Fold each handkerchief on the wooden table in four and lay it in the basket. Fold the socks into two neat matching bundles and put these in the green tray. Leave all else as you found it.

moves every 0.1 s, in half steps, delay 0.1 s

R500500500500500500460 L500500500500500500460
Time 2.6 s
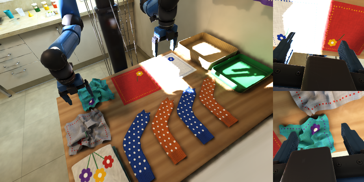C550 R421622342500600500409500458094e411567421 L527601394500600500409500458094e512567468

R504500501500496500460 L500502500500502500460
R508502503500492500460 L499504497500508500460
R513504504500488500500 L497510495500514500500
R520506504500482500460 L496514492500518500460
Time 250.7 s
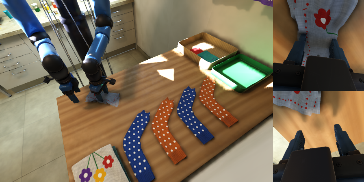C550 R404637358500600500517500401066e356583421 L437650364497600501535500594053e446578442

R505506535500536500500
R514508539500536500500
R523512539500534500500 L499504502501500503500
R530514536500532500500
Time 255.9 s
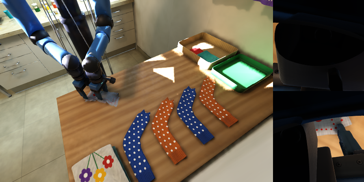C550 R414650373504600499465500406078e352583426 L436650367495600502536500593054e446578444

L500510500
L500510500
L500512500
hold
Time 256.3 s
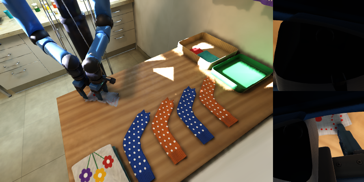C550 R414650373504600498465500406078e352583426 L436650367495600502535500594054e446578444

L500512500500500500504
hold
R495512503501500503503 L500512500499500502508
R493512502501500503503
R492512504 L501512503502500501504
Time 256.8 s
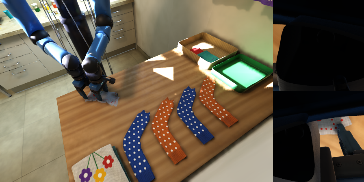C550 R414650373504600499465500406078e352583426 L436650366496600501535501594062e446578444

R492512504
R492512504 L503512503499500502505
R492512504
R491512503
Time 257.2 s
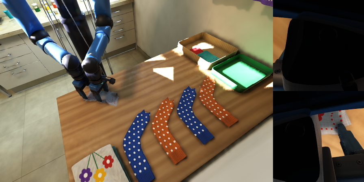C550 R414650374504600499465500406081e352583427 L436650366495600501535500594070e446578444

L503512503
hold
R495512503
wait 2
R495504503 L503498503
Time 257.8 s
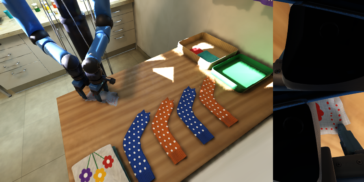C550 R413650374504600499465500406081e352583427 L436650366495600502535500594070e446578443

R495496503499500502490 L503482503500498500493
R496482501 L501470498498492499500
R495470503 L500466500499486497494
R489464502500494500500 L504468499499478496500
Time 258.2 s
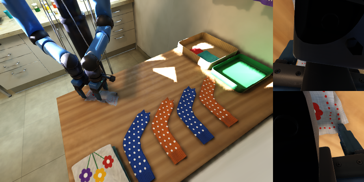C550 R412648374503600498465500406081e351583428 L437646366496600501531500595070e446579445

R476464502501488503500 L507472498499470496500
R462466500501486503500 L505478497499466496494
R453468497501484503489 L505486497499464496500
R449470494501484504500 L502492501501464498500
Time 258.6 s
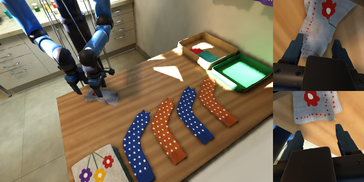C550 R406640374502600499473500404064e348583430 L438640366499600500509500600064e446579446

R450472492501484504500 L499494502500464500500
R458474488501484503500 L497494501500464500500
R463476485501482503500 L497496501500464500500
R467478485499480502500 L497496501500464500500
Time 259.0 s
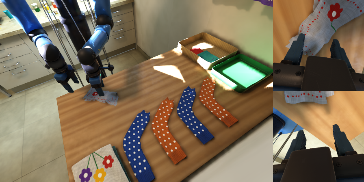C550 R396633372500600500486500401060e346583434 L438638366500600500480500598058e446579446

R470480483500480500500 L497498501500464500496
R470480483500480500500 L497498501500464500500
R470480482500480500500 L497500501500464500500
R470480482499480502500 L497500501500464500500
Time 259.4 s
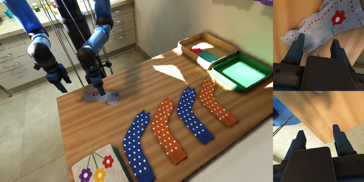C550 R389629368500600500501500400060e346583435 L437638366500600499454500589054e446579446

R471478480499480502494 L497500501502464501500
R471480480500480500500 L497502501502464501500
R472480478500480500500 L497502501500466500500
R474478472499480502500 L497502501500466500500
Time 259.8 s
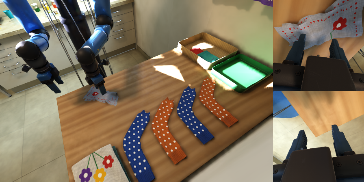C550 R382624364500600500517500401054e348583434 L437638367500600500431500573054e446579446

R476476465499480502500 L496504501500464500500
R477476461500482500500 L496504501500464500500
R482480460500482500500 L497504501500468500500
R485482463500484500500 L497504501500472500500
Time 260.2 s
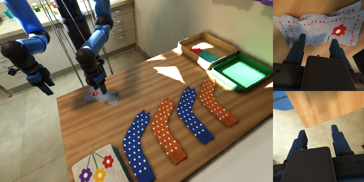C550 R377619356500600500531500405054e351583429 L436639367500600500414500551054e446579446

R488484466499488502500 L496504501500478500500
R492490474499490502500 L497504501500484500500
R495494484498492499500 L499502502500488500500
R497496491
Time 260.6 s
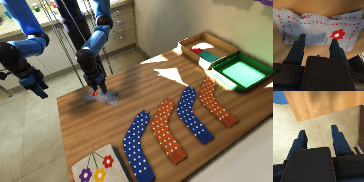C550 R375616349500600500541500409054e353583422 L435640367500600500407500537054e446579446

L500500500500498500500
hold
hold
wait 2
L499508497
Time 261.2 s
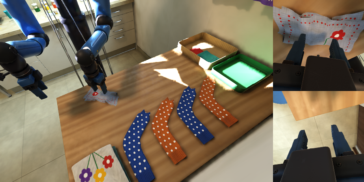C550 R375616348500600499541499409054e353583421 L435640367500600500406500535054e446579446

L499516497
L499522497
L499526496
L499526497
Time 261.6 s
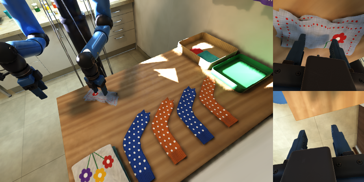C550 R375616348500600499541499409054e353583421 L435644366500600500406500535054e445579445

L501526498
L500524500
L500518500
L500510500
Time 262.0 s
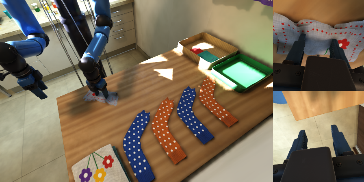C550 R375616348500600499541499409054e353583421 L435650366500600500406500535054e445578444

hold
L499502502500500500494
hold
hold
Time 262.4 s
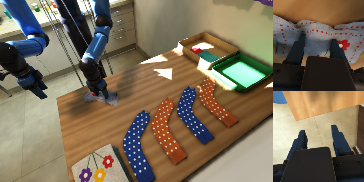C550 R375616348500600499541499409054e353583421 L435650366500600500406500535054e445578444

hold
L501502503500500500495
hold
hold
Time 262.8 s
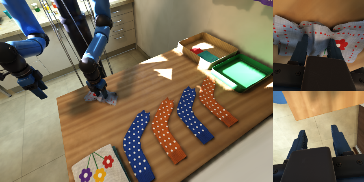C550 R375616348500600499541499409054e353583421 L435650366500600500406500535043e445578444

L499502502500500500495
hold
hold
L502502501500500500495
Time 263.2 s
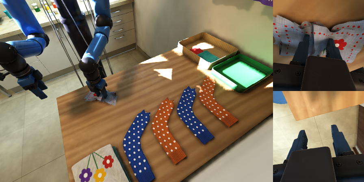C550 R375616348500600499541499409054e353583421 L435650366500600500406500535038e445578444

hold
hold
L499502502500500500495
hold
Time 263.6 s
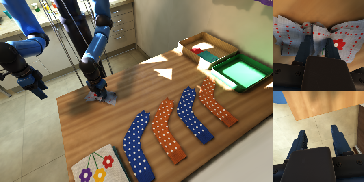C550 R374616348500600499541499409054e353583421 L435650366500600500406500535029e445578444

hold
hold
L501502503500500500495
hold
hold
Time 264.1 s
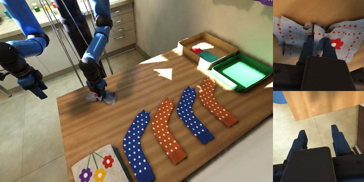C550 R375616348500600499541499409054e353583421 L435650366500600499407500535024e445578445

L500502500502500501495
hold
hold
L501502503500500500496
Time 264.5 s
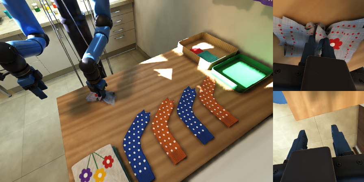C550 R375616348500600499541499409054e353583421 L435650366500600500406500535019e445578444

hold
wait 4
L499500502500500500497
L499498502500500500493
L500498500500500500493
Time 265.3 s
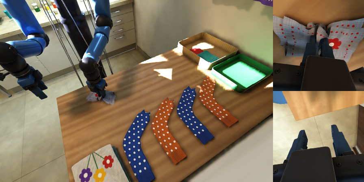C550 R375616348500600499541499409054e353583421 L435650366500600500406500535015e445578444

L500498500500500500493
L500498500500500500495
hold
hold
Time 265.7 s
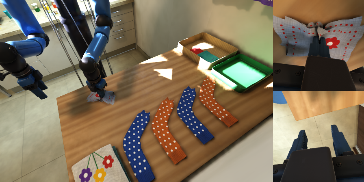C550 R375616348500600499541499409054e353583421 L435650366500600500406500535002e445578444

hold
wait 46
L500490500
L500478500
L500466500
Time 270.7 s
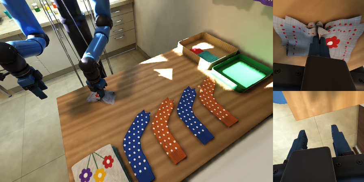C550 R375616348500600499541499409054e353583421 L435649366500600500406500535002e445578445

L501456503
L502444501501504498500
L504436499499508496500
L512428496498514493500
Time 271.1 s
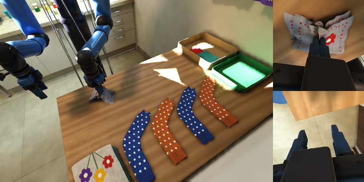C550 R375616348500600499541499409054e353583421 L435639366500600500407500537002e445579446

L523426495496518492500
L529436495496520492500
L535450495496520492500
L547460493494520492500
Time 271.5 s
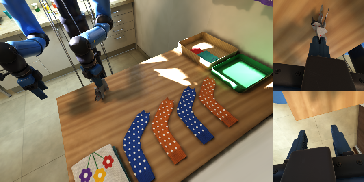C550 R375616348500600499541499409054e353583421 L440624365505600497412506548002e446579446

L558466492494520492500
L566470493494520492500
L574474493492520491500
L580478493492520491500
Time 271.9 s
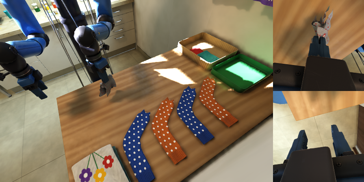C550 R375616348500600499541499409054e353583421 L452616364510599491421513560002e448579446

L584480495492520491500
L582486496493522489500
L579490497495520490500
L577492498494516494500
